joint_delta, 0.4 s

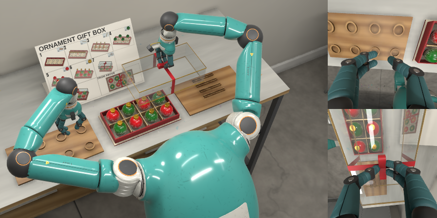R joints 154 65 -101 95 121 -89 58, 509 -139 220, 6 0 -100, 100 0 6, 10, tips 0 -14 145, 12 14 146, -12 14 146. L joints 118 95 -70 120 -72 97 -36, 430 300 132, 1 4 -100, 0 -100 -4, 23, tips 0 21 145, 12 -19 146, -12 -19 147. Torso joints 360. Base. Camera -585 524 1543, 53 -33 -79, -47 -88 5

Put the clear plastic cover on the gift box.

R491397571517513509636490t500517492i500486494m500486494 L498501499501499498500500t500500500i500500500m500500500 T501 B500500500
